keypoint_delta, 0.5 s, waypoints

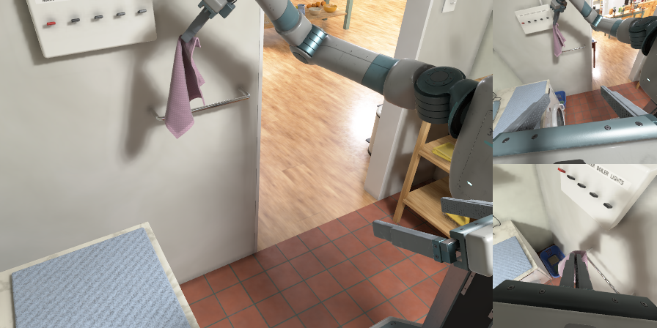R -163 374 1114, -64 74 18, 27 0 96, 4. L 265 431 449, -37 51 78, 91 3 42, 128. Camera 1763, 0 59 81, 100 0 0

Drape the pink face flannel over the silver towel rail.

R500500500501500504499500495 L500500500500500500500500500
